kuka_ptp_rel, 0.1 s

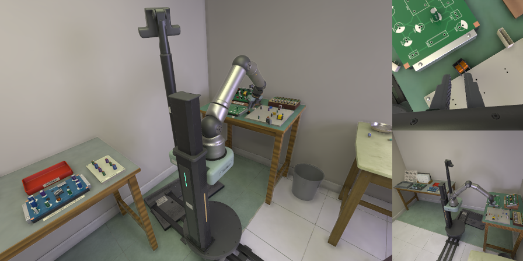R joints 3 41 4 86 29 45 97, 672 86 63, 20 39 -90, 89 -45 0, 19. Torso joints 466. Base. Camera -602 -510 607, 63 61 -47, 66 -75 -8

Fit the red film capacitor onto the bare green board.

PTP_REL {A1 0.80, A2 0.80, A3 -0.71, A4 -1.82, A5 -5.04, A6 3.18, A7 -2.32}
